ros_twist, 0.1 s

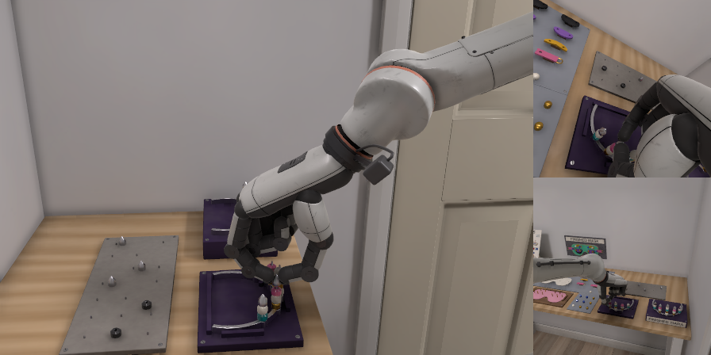R 494 -212 56, 1 0 -100, 83 -56 0, 0, tips 24 53 155, 26 79 157, 9 64 89, -14 60 80, -31 59 73. Base. Camera 737 351 440, -35 -87 -36, -93 37 1

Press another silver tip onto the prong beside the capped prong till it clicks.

twist: {linear: {x: 0.002, y: 0.000, z: -0.015}, angular: {x: 0.00, y: 0.00, z: 0.00}}
gripper: {position: 0.000}
thumb: {thumb_x: 0.000, thumb_y: 0.000, thumb_z: 0.000}
index: {index_x: 0.000, index_y: 0.000, index_z: 0.000}
middle: {middle_x: 0.000, middle_y: 0.000, middle_z: 0.000}
ring: {ring_x: 0.000, ring_y: 0.000, ring_z: 0.000}
little: {little_x: 0.000, little_y: 0.000, little_z: 0.000}
cmd_vel: {linear: {x: 0.000, y: 0.000}, angular: {z: 0.00}}
